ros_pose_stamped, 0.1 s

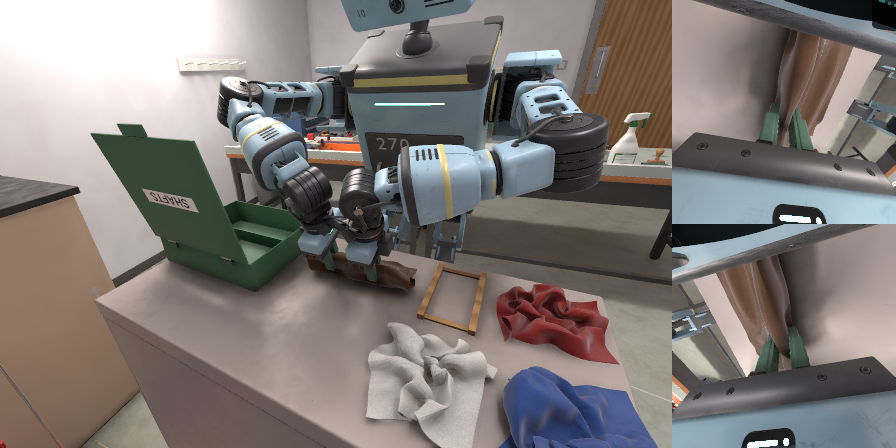R 435 -80 36, -35 0 -94, 94 1 -35, 15. L 432 21 34, -31 0 -95, -95 -1 31, 15. Base. Camera 946 226 420, -78 -44 -44, -47 88 -5
right_pose: {position: {x: 0.4346, y: -0.0796, z: 0.0358}, orientation: {x: -0.693, y: -0.699, z: 0.122, w: 0.126}}
right_gripper: {position: 0.0148}
left_pose: {position: {x: 0.4320, y: 0.0213, z: 0.0343}, orientation: {x: 0.703, y: -0.694, z: -0.110, w: 0.110}}
left_gripper: {position: 0.0145}
base: {forward: 0.0000, left: 0.0000, turn_left: 0.000}

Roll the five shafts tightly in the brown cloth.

right_pose: {position: {x: 0.4322, y: -0.0794, z: 0.0339}, orientation: {x: -0.695, y: -0.700, z: 0.116, w: 0.118}}
right_gripper: {position: 0.0087}
left_pose: {position: {x: 0.4294, y: 0.0216, z: 0.0332}, orientation: {x: 0.701, y: -0.698, z: -0.103, w: 0.102}}
left_gripper: {position: 0.0084}
